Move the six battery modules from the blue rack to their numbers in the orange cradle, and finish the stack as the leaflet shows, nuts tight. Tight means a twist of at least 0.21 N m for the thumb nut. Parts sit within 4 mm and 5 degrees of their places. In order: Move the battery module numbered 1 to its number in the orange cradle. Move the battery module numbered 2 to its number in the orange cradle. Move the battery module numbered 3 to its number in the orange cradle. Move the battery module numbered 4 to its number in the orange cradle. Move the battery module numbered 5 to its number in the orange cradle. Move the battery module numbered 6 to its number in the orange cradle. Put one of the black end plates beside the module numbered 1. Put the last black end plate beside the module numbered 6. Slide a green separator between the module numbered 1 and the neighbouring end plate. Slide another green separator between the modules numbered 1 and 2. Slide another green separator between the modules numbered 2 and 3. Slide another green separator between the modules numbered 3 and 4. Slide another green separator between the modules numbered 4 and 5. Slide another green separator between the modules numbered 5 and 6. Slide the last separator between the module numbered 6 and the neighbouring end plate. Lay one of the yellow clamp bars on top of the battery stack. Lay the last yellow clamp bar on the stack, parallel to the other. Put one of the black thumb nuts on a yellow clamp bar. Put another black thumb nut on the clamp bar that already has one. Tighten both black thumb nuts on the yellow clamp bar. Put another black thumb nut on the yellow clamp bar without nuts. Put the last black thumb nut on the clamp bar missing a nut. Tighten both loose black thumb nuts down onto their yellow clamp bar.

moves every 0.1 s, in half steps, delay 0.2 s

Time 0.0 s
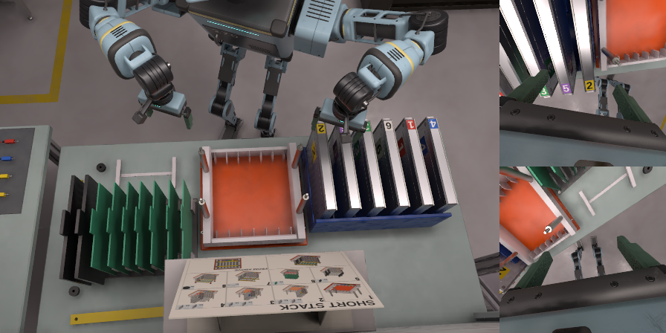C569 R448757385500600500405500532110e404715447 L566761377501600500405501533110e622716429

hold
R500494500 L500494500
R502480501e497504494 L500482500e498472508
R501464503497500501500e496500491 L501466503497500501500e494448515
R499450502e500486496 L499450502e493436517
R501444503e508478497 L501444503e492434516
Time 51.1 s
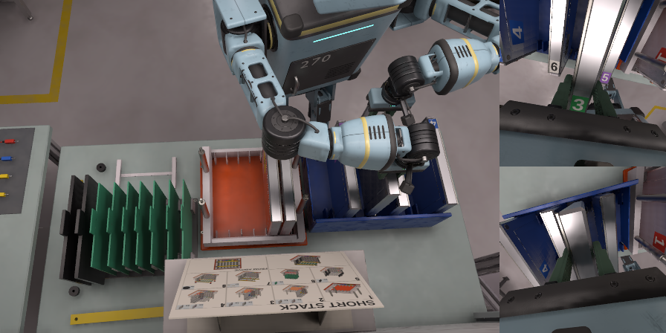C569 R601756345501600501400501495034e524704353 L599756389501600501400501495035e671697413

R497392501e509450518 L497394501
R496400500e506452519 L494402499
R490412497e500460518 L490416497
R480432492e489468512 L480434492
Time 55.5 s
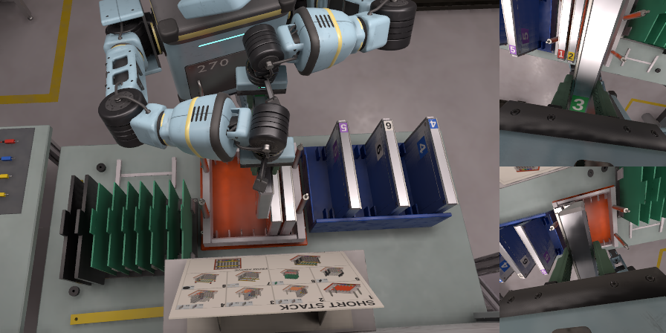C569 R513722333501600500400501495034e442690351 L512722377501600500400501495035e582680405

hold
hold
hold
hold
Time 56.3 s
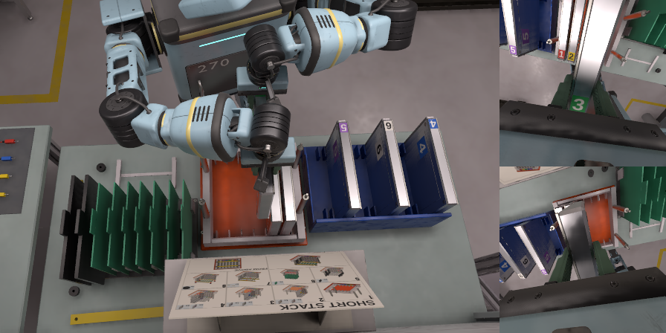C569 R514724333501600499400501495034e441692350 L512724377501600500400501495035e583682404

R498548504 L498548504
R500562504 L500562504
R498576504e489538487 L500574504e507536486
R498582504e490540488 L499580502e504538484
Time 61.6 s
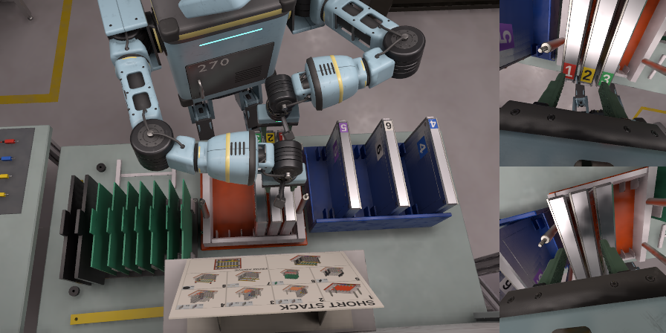C569 R530773340501600500400501495057e453716348 L528772384501600499400501495058e600704407

hold
hold
hold
hold
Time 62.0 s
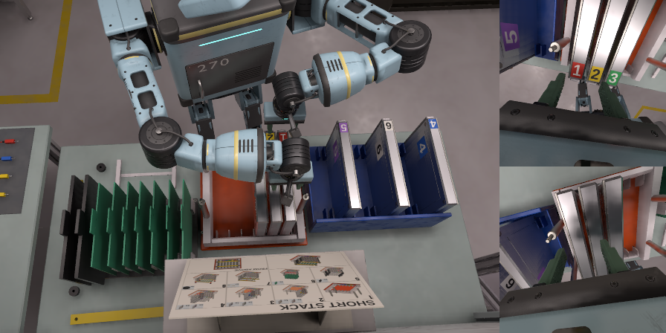C569 R531773340501600500400501495057e454716348 L529772384501600500400501496058e601705408

R500498500 B500502500
B501504500
B502507500
B503510500
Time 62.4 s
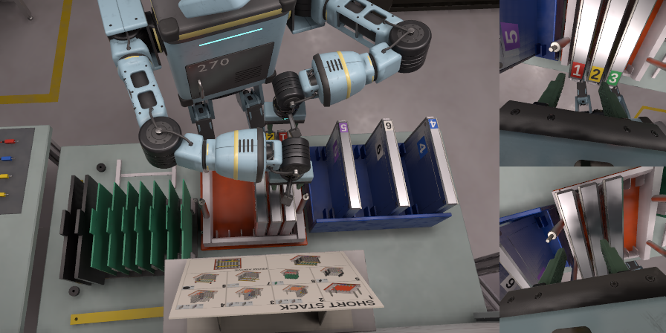C569 R531773340501600500400501495057e455716348 L530772385501600500400501495058e602705408

B504513500
B504515500
B505518500
B506520500
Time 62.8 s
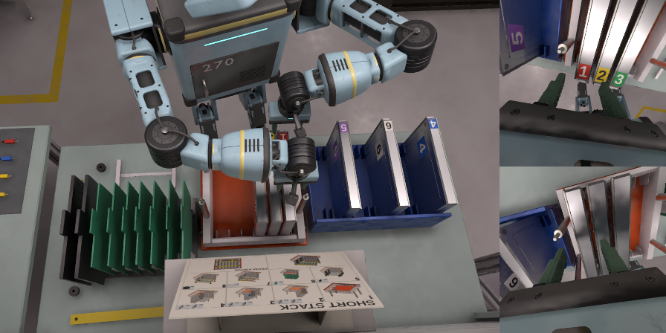C569 R536773341501600500400501495057e460716349 L535772385501600500400501495058e607705408

B506523500
L503500499 B507525500
B508527500
B508529500
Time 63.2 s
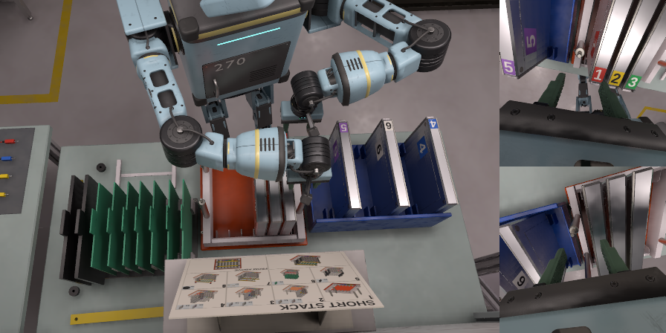C569 R546773341501600500400501495057e470716349 L544772385501600500400501495058e617705409

B508532500
B509533499
B510535499
B510536500
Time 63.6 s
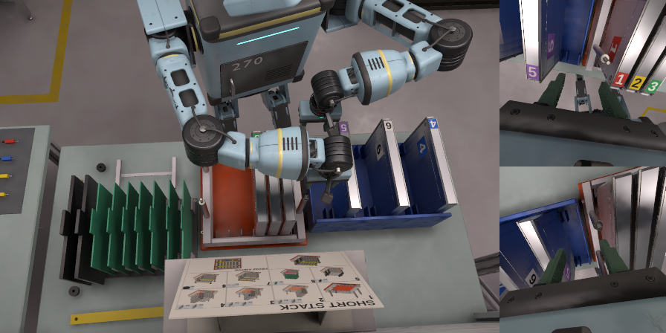C569 R559772342501600500400501495057e484716350 L558772386501600500400501495058e631705410

B510537500
B511538500
B511539500
B511540500
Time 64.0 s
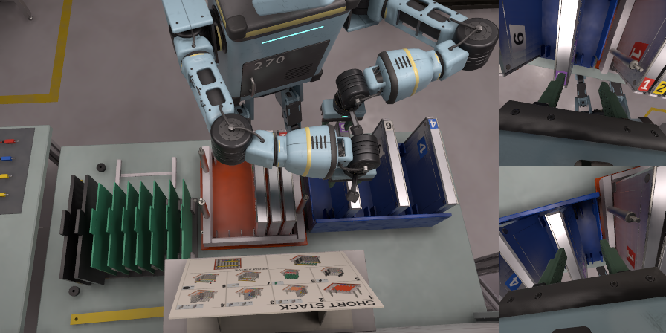C569 R575772343501600500400501495057e501716351 L574772387501600500400501496058e648705410

B511541500
B511540500
B511540500
B511540500
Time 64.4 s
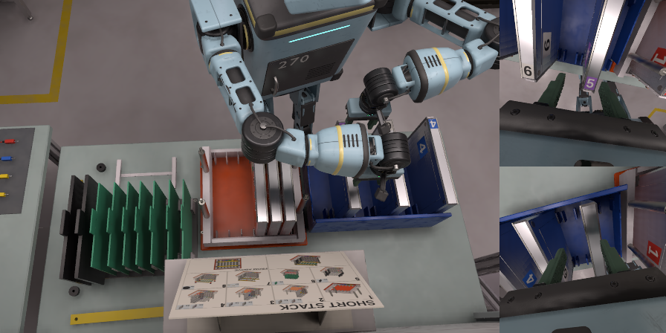C569 R594772344501600500400501495057e519716352 L592772388501600499400501496058e666705412

B511540500
B510538500
B510537500
B510536499
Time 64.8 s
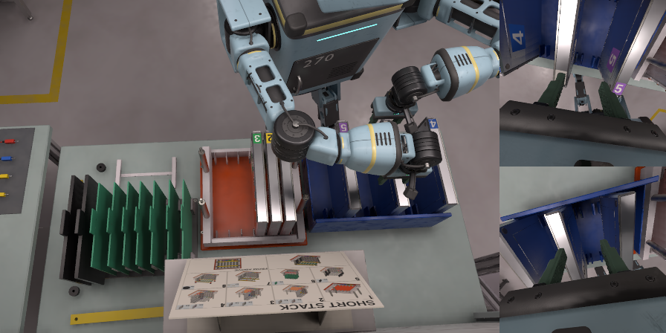C569 R612772345501600500400501495057e536716353 L610772389501600499400501496058e683705413

B510536499
B510534500
B509532500
B509531500
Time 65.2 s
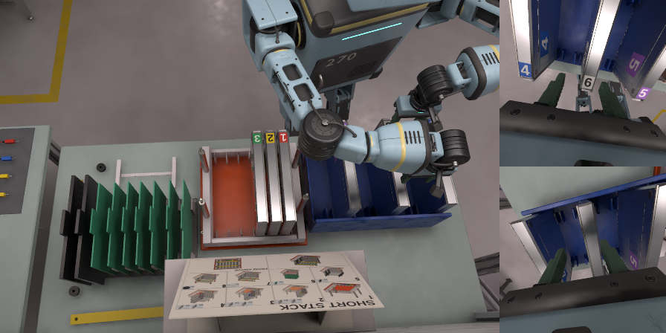C569 R627772346501600499400501495057e552716354 L626772390501600499400501496058e699705413

B508529500
B507527500
B506525500
B506523500
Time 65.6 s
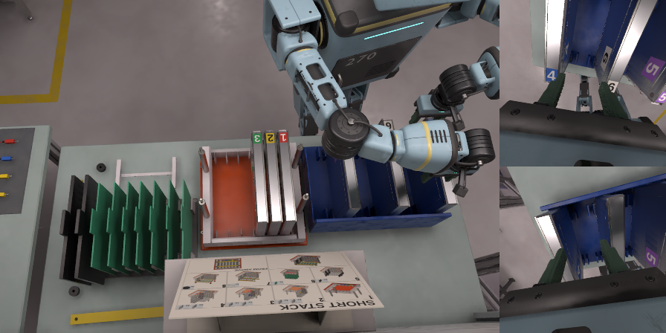C569 R641772346501600500400501495057e565716355 L639772390501600499400501496058e712705414

B506520500
B505517500
B504514500
B503511500
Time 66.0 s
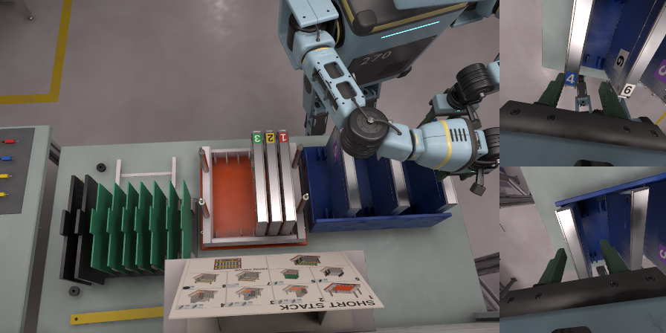C569 R651772347501600499400501495057e574716355 L649772391501600499400501496058e721705415

B502508500
B502506500
hold
hold
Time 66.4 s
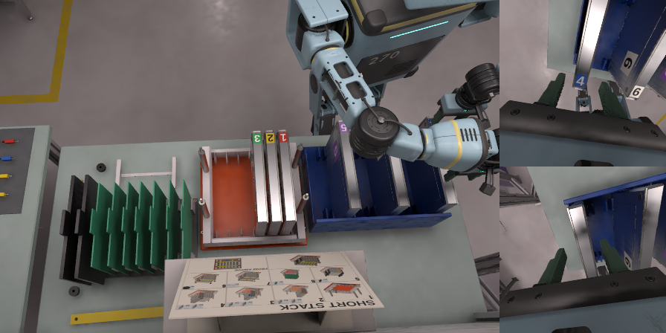C569 R655772347501600499400501495057e578716355 L654772391501600499400501496058e725705415

hold
hold
hold
hold
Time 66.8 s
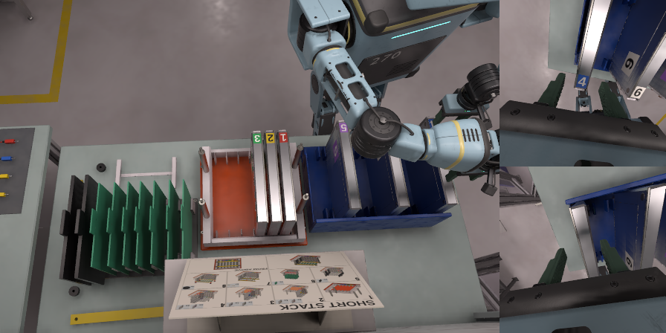C569 R655772347501600500400501495057e578716355 L654772391501600499400501496058e726705415

R499518502500500500496 L499516502500500500496
R496536503 L496536503
R495552502 L495552502
R497556501 L495556502
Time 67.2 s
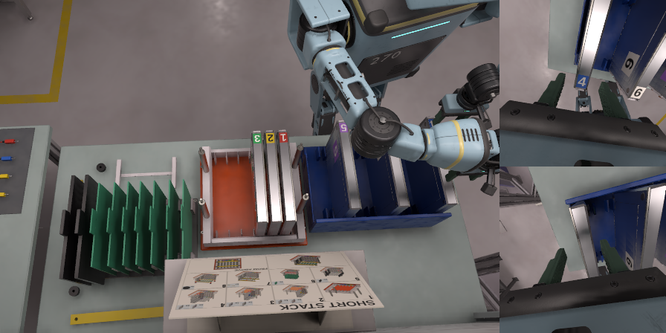C569 R655775348501600500400501495053e578718355 L654775392501600499400501496054e725707414

R497560501 L496558503
R499554502 L499556502499498502500
R499546502 L500546500
R499536502 L500536500500500500500
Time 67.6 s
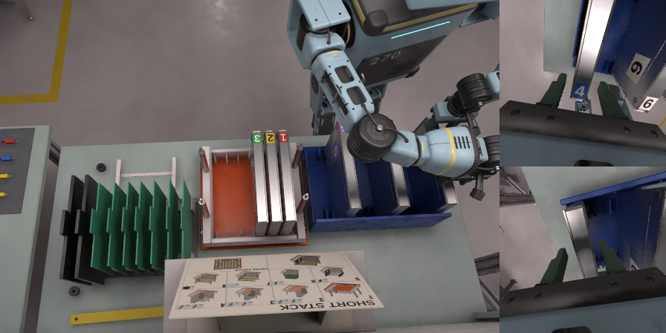C569 R655787348501600500400501495053e578725355 L653787392501600500400501496054e724714412

R500518500 L500518500
R500506500 L500506500
hold
R500500500500500500460 L500500500500500500460
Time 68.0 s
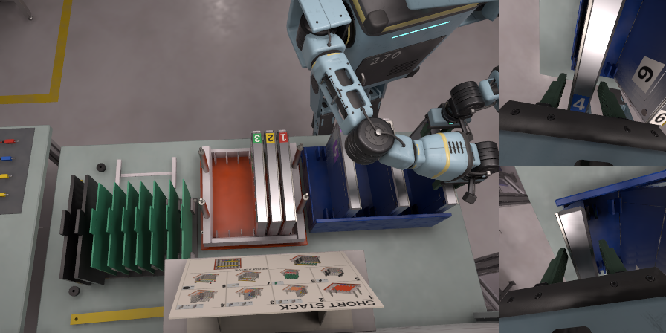C569 R655793348501600499400501495053e578728355 L653793392501600500400501495054e724717411

R500500500500500500460 L500500500500500500460
R500500500500500500460 L500500500500500500460
R500500500500500500465 L500500500500500500462
hold
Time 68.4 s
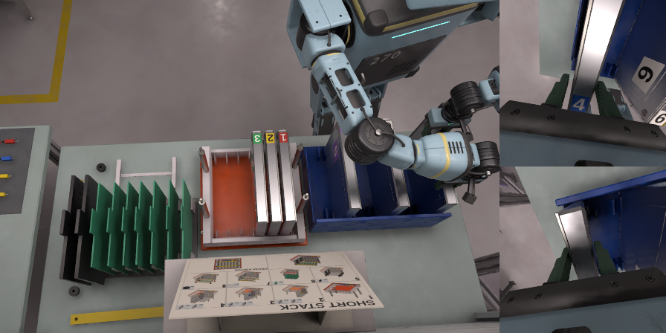C569 R655793348501600499400501495034e578728355 L653793392501600499400501495034e724718411

hold
R500498500 L503498499
R500490500e500488500 L503490499e500486500
R500480500e498482499 L503480499
R500462500e498476499 L500462500
R500442500 L498444499
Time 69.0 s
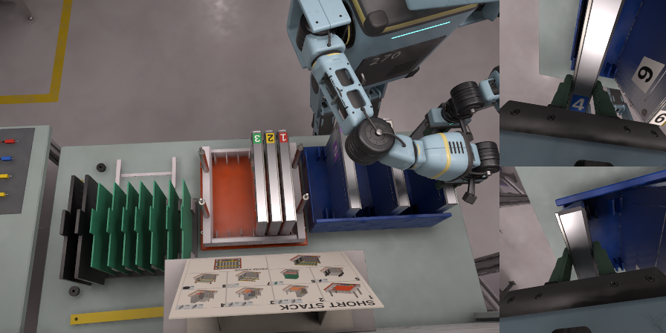C569 R655793348501600500400501496034e578727355 L653793392501600500400501496035e724717411

R499424502 L497428501
R498404504500498500500 L498406504
R499390502 L499392502
R500384500e498442504 L500388500
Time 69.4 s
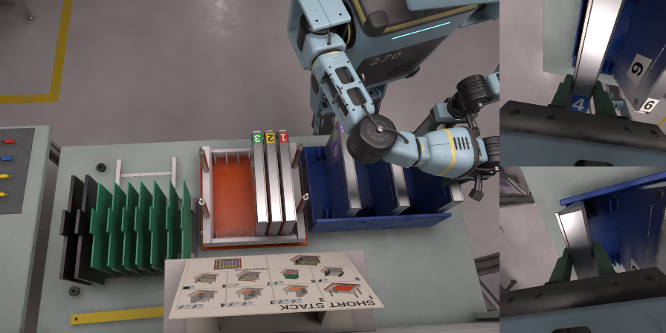C569 R655780348501600500400501495034e578721355 L653780392501600500400501495035e725709413

R499386502e499442506 L499390502e500442518
R497384501e502442510 L497388501e496442520
R497380501e504440514 L497384501e495440522
R499382502e505440516 L499386502e492444523
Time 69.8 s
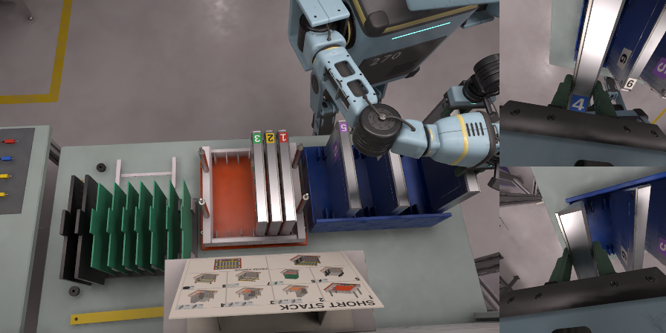C569 R655758348501600500400501495034e578709356 L653757392501600501400501495035e725697417

R500388504e509444518 L499392502e493450521
R499390502e508446520 L499394502e489454521
R492402498e504452518 L492406498e483460516
R484418496e495462513 L484422496e477466506
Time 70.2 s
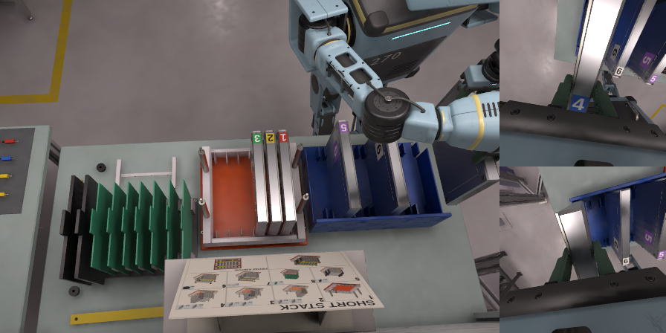C569 R655735348501600500400501495034e580697359 L653734392501600501400501495035e723687421

R470438489e481470506 L470440489e469470495
R457454482e464470499 L459456483e460476486
R447468477e450472496 L447470477e453480478
R442480476e447484490 L443482475e449486473
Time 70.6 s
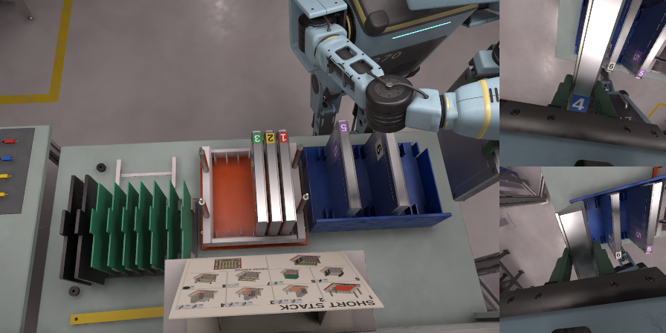C569 R649723345501600500400501495034e576691361 L648722390501600500400501495035e717680419

R449486480e454494489 L449488480e455490478
R464488488e465498493 L465490486e465494484
R482488495e483498498 L482490495e480496494
Re493496501 Le493494501
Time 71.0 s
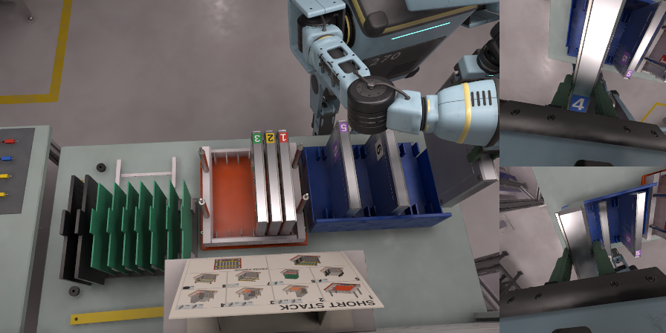C569 R639722340501600499400501495034e567689358 L637721385501600500400501495035e708678414

hold
L501490503
hold
B500498500
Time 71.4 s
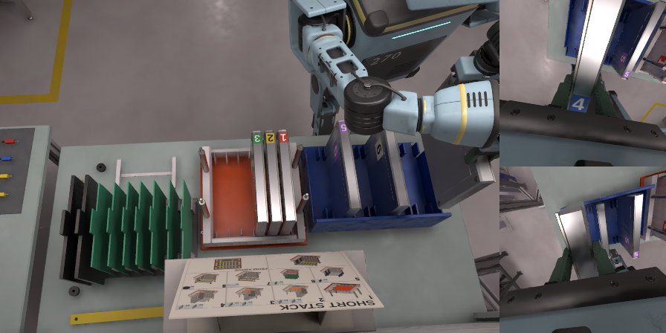C569 R639722340501600499400501495034e566689358 L637721385501600500400501495035e707678413

B499496500
B498494500
B497491500
B497488500
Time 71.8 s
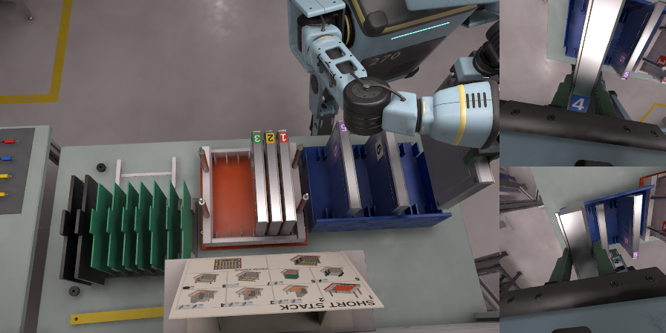C569 R637722340501600499400501495034e565689358 L636722384500600500400500495035e705678413

B496485500
B495483500
R496488503503498499500 B495481500
B494479500
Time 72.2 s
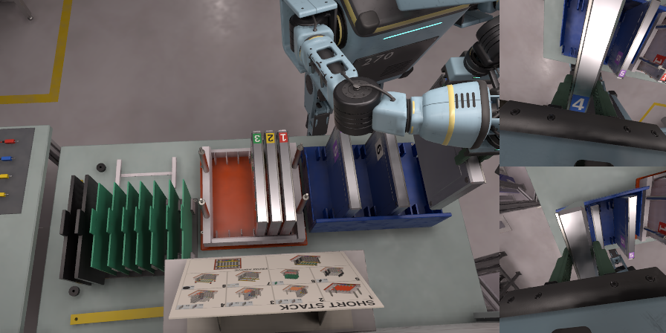C569 R631722339501600499400501495034e559689358 L629722384500600500400500495035e699678413

R497486505 B494476500
B493474500
B492472500
B492471501
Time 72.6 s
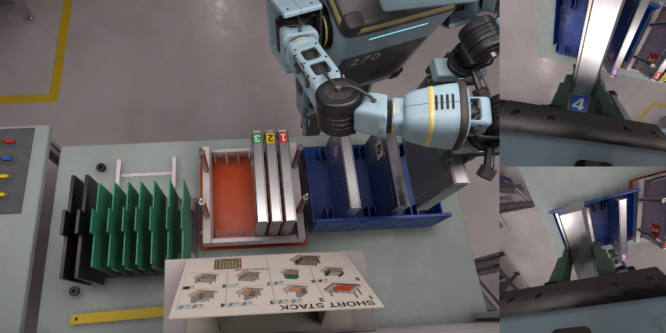C569 R621722339501600499400501495034e548690357 L619722383501600500400501495035e689678412

B492469501
B491467500
B490465500
B490464500
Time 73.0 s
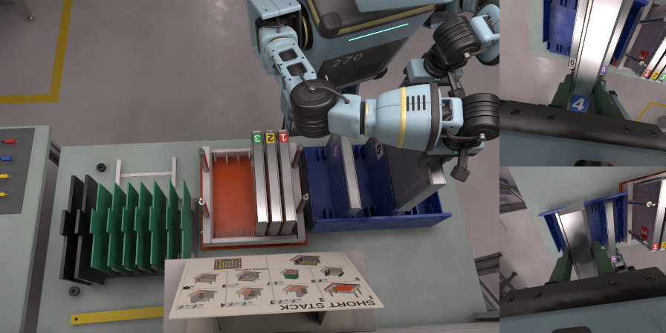C569 R607722338501600499400501495034e534689356 L605722383500600500400500495035e675678411

B490463500
B490461500
B489461501
B489461501
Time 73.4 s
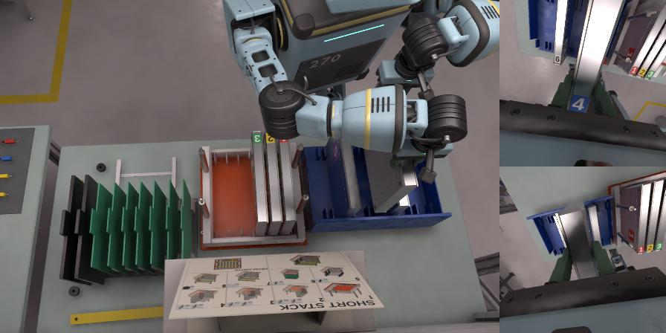C569 R590722337501600499400501495034e518690355 L588721382500600500400501495035e658678410

B489460500
B489460500
B489460500
B489459500
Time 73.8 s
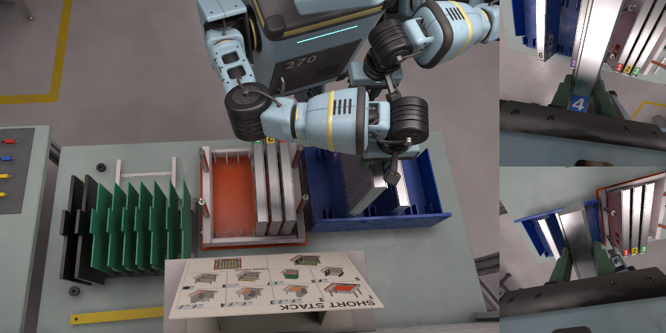C569 R573722336501600499400501495034e500690354 L571722381501600500400501495035e640678410

B489460500
B489460500
B490461501
B490462501
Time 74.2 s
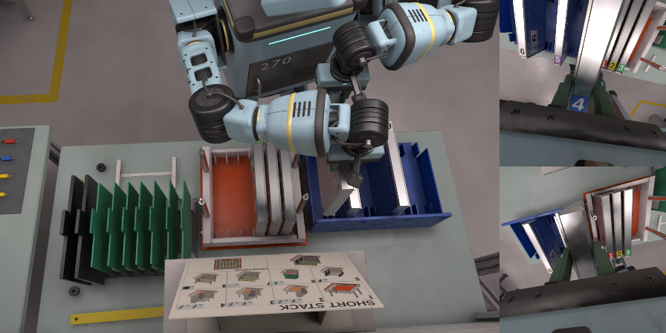C569 R554722335501600500400501495034e482690353 L552722379501600500400501495035e622678408

B490463500
B490464500
B490465500
B491467500
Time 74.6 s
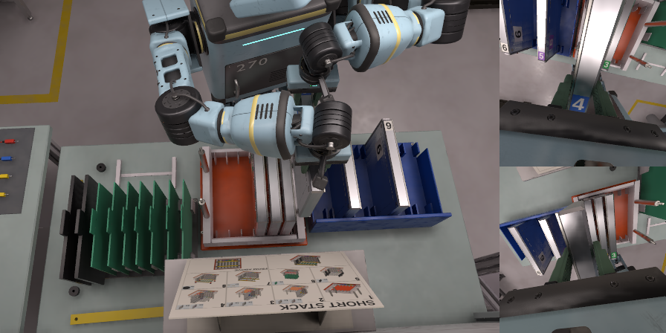C569 R538722334501600500400501495034e466690352 L536722378501600500400501495035e606678407

B491468500
B492470500
B492471501
B493473501
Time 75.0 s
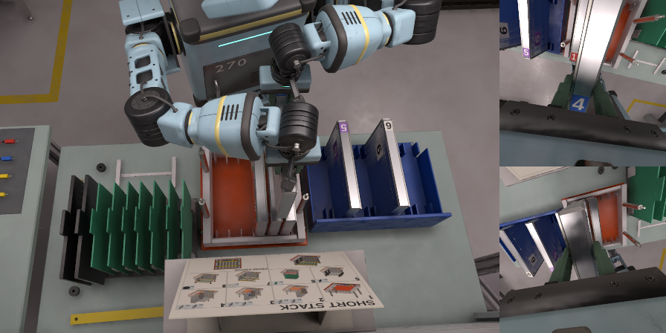C569 R523722333501600500400501495034e451690351 L522722378501600500400501495035e591678407

B493476500
B494478500
B495481500
B495483500
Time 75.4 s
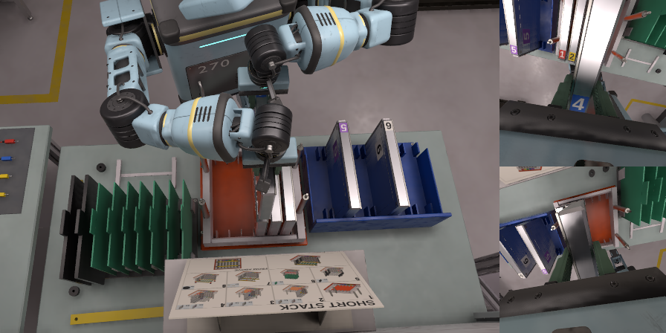C569 R512722332501600500400501494034e440690350 L510722377501600500400501495035e580678406

B496485500
B497487500
B497490500
B498493500
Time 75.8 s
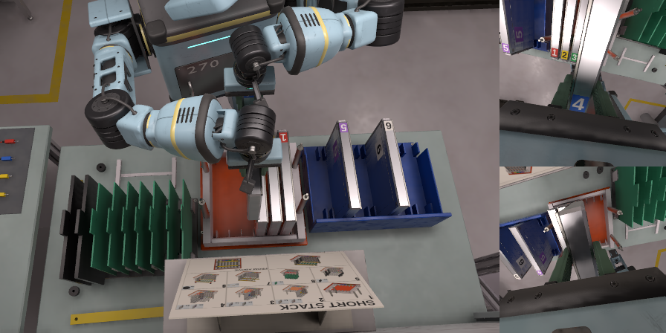C569 R506722332502600500400502494034e433690350 L504722376501600500400501495035e574678406

B499496500
hold
hold
hold
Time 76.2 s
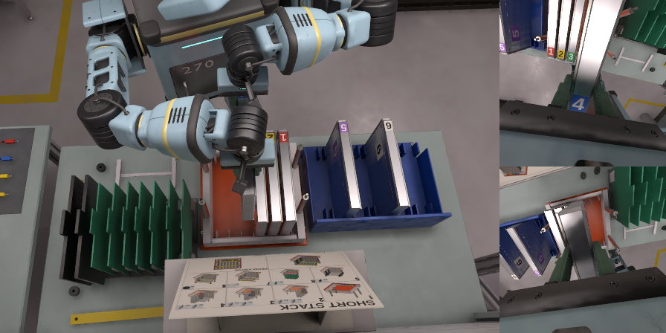C569 R503722332501600500400501494034e431690350 L502722376501600500400501495035e571678405

hold
hold
R497502505 L497504505
R496520507 L499522506
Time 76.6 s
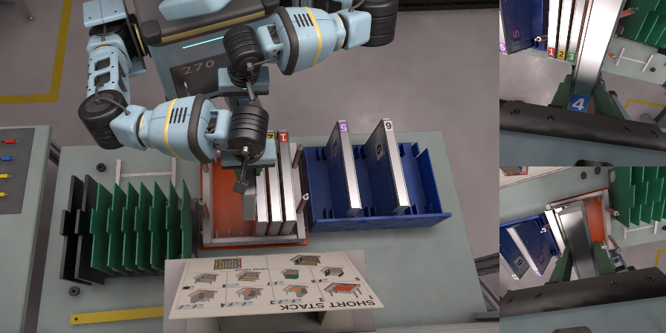C569 R504722332502600500400502494034e431690350 L502722376501600500400501495035e572678406

R496534507 L499534506498502499500
R495536504 L497536505
R495546504 L497548505
R497562505 L499562506
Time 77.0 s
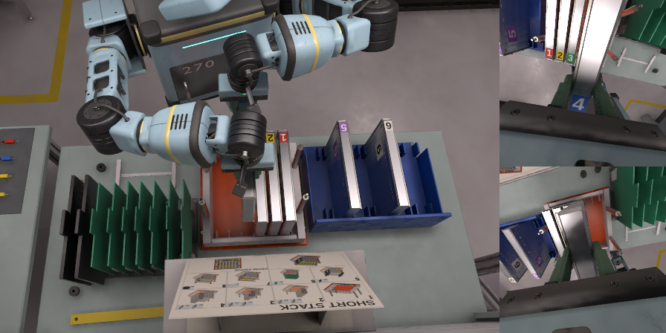C569 R503731332502600499400502495034e429694347 L502730377501600500400501495035e573682404

R500576504e489538487 L500574504e507536483
R498582504e490540488 L501582503e505538482
R498582504e492542489 L501582503e502538483
R498574504e497538494 L500574504e500534487
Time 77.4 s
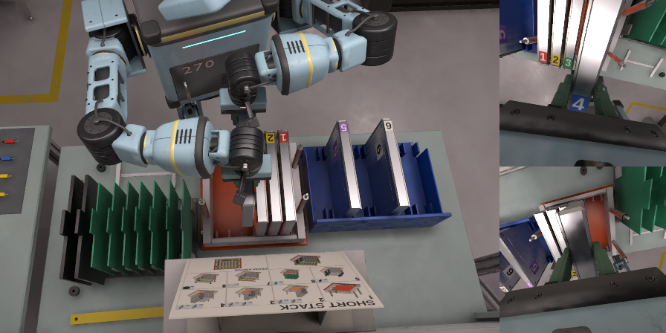C569 R503749332502600500400502495034e427703344 L502749377501600499400501495035e574691400

R497562505e498532495 L500562504e498530487
R497550505500498500500e499526497 L500550504e497526489
R498536504e501520498 L500536504e497520492
R498520504e503512499 L498520504e496510495
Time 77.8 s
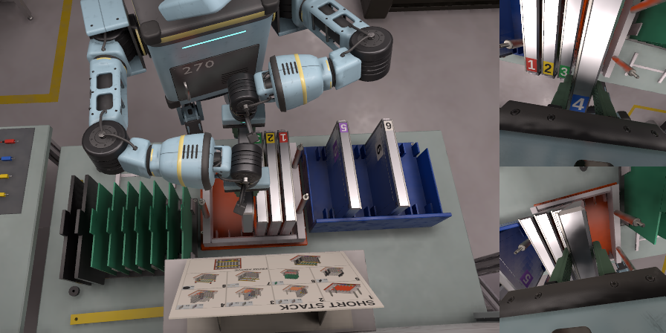C569 R503766333502600500400502495034e426712343 L502766377501600499400501495035e574699397

R498504504e502502501 L498504504500500500500e496502498
Re502496501 L500492504e500496500
Le499494502
hold
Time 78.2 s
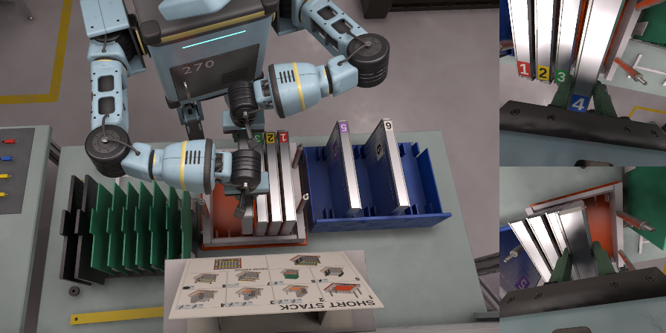C569 R503771333502600500400502495034e426714342 L502771377501600500400501495035e574701396

R499490502 L499490502e497494501
R498506504 L499506502e495502497
R495524504501498498500 L496524503499500497500e491512491
R495534504 L495534504e488518489
R495530502501498498500 L495530502499500497500e487516491
